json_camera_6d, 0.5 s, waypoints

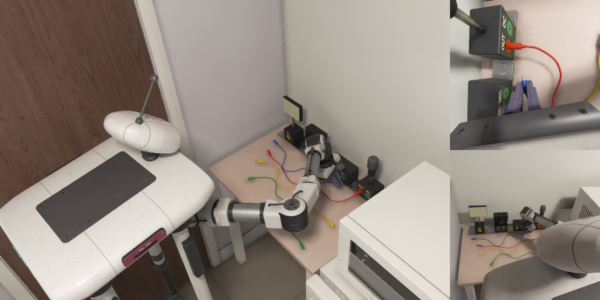R 454 134 1751, 50 70 50, -59 71 -39, 10. Base. Camera 1378, -14 -73 -67
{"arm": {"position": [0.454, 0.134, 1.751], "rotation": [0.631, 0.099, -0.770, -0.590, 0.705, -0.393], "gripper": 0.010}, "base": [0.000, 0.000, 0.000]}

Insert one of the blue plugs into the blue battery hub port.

{"arm": {"position": [0.423, 0.120, 1.757], "rotation": [0.874, -0.255, -0.414, -0.100, 0.738, -0.667], "gripper": 0.000}, "base": [0.000, 0.000, 0.000]}
